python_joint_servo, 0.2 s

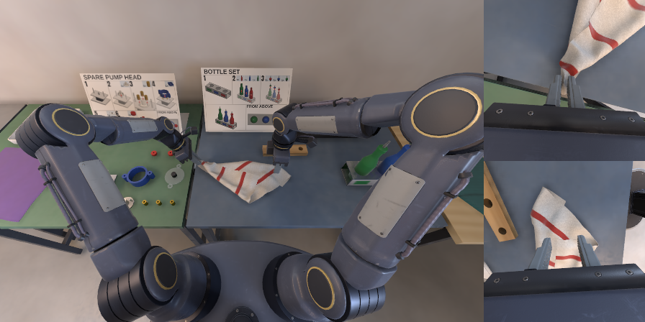R joints -8 31 9 106 -31 54 -47, 432 -128 154, 0 -1 -100, -100 9 0, 42. L joints 20 49 14 87 -8 45 -83, 524 194 46, 0 -42 -91, -98 -20 9, 9. Torso joints 571. Base. Head 0 55. Camera 46 0 733, 57 0 -82, 0 -100 0
right.servo_j([-0.146, 0.533, 0.161, 1.858, -0.533, 0.937, -0.828])
right.gripper.move(0.042)
left.servo_j([0.353, 0.862, 0.238, 1.524, -0.135, 0.788, -1.454])
left.gripper.move(0.009)
torso.move(0.571)
base.move(0.000, 0.000, 0.000)
head.move(-0.001, 0.961)

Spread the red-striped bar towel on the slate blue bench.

right.servo_j([-0.218, 0.652, 0.130, 1.859, -0.569, 0.831, -0.670])
left.gripper.move(0.000)
head.move(0.001, 0.960)
